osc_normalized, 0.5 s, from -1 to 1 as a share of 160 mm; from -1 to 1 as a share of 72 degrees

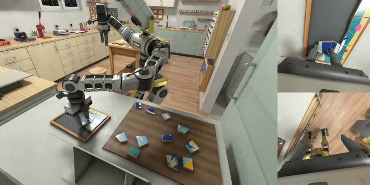R 298 -167 296, 0 0 -100, 0 -100 0, 110. L 557 318 46, 0 -1 -100, -80 -60 1, 38. Base. Camera 533 826 510, -40 -73 -55, -89 46 4

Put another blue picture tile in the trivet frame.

[0.000, 0.000, 0.000, 0.000, 0.000, 0.000, -1.00, -0.004, -0.004, -0.044, -0.018, 0.023, -0.005, 0.43, 0.000, 0.000, 0.000]
